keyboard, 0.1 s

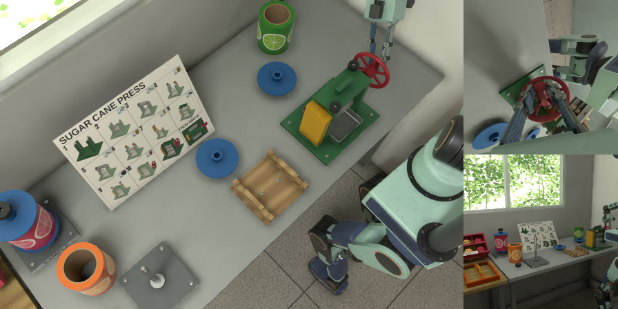R 428 1061 776, -2 76 -65, 60 -51 -62, 33. Base. Camera 1982, 0 91 41, 100 1 0

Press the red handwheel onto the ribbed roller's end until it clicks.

> a1 s2 x11
